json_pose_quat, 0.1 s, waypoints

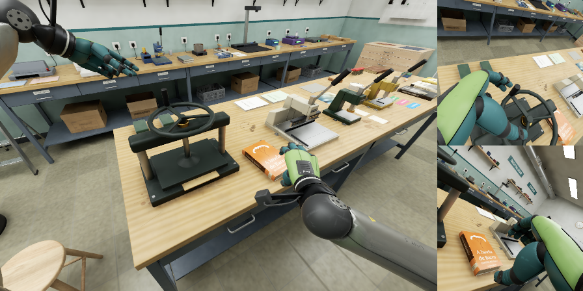R 533 -31 208, 59 14 -79, 77 17 61, 73, tips 15 3 125, 21 90 126, 4 91 125, -12 91 122, -28 93 108. L 546 447 428, 35 -71 -61, -80 -57 21, 83, tips 15 3 125, 24 -95 126, 6 -96 126, -10 -40 66, -22 -39 59. Camera 131 29 583, 73 26 -63, 33 -94 0
{"right": {"position": [0.533, -0.031, 0.208], "rotation": [0.200, 0.592, 0.739, 0.252], "gripper": 0.073, "thumb": [0.015, 0.003, 0.125], "index": [0.021, 0.090, 0.126], "middle": [0.004, 0.091, 0.125], "ring": [-0.012, 0.091, 0.122], "little": [-0.028, 0.093, 0.108]}, "left": {"position": [0.546, 0.447, 0.428], "rotation": [0.282, 0.816, -0.371, 0.343], "gripper": 0.083, "thumb": [0.015, 0.003, 0.125], "index": [0.024, -0.095, 0.126], "middle": [0.006, -0.096, 0.126], "ring": [-0.010, -0.040, 0.066], "little": [-0.022, -0.039, 0.059]}}

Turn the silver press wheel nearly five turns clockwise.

{"done": true}
